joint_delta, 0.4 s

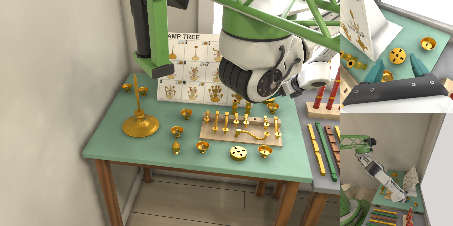R joints 90 105 -147 86 -142 -23 58, 647 -448 62, 71 7 -70, 9 -100 0, 72. Torso joints 417. Base. Camera -120 425 765, 73 -36 -59, -47 -88 -4

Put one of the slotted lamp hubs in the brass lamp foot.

R484481498474500503504500 B500500500
